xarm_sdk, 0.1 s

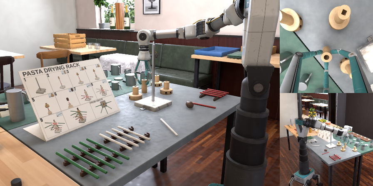R 581 -466 68, 0 0 -100, 0 100 0, 31, tips 0 -21 200, 19 11 200, -19 11 200. Base. Camera 172 1029 470, 27 -92 -29, -96 -28 -1
arm.set_servo_cartesian([580.7, -466.4, 67.9, -180.0, 0.0, 179.8])
arm.set_gripper_position(152)
arm.move_thumb(0.0, -21.4, 200.2)
arm.move_index(19.4, 11.2, 200.3)
arm.move_middle(-19.5, 11.2, 200.3)
base.move(0.0, 0.0, 0.0)

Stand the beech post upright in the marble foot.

arm.set_servo_cartesian([580.7, -466.3, 67.6, -180.0, 0.0, 179.8])
arm.set_gripper_position(71)
arm.move_thumb(0.0, -10.8, 196.4)
arm.move_index(4.7, 3.1, 195.0)
arm.move_middle(-4.8, 3.1, 195.0)
base.move(0.1, 0.0, 0.0)
